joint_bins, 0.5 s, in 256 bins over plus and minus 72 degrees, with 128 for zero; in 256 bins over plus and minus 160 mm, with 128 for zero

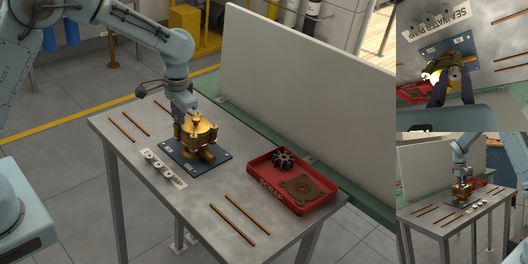R joints 11 26 -3 98 -16 66 -25, 549 -112 118, 0 0 -100, 12 99 0, 25. Torso joints 479. Base. Camera 31 -811 717, 52 60 -60, 78 -63 4

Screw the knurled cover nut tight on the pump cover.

111 132 102 124 142 131 222 53 128 128 128 128
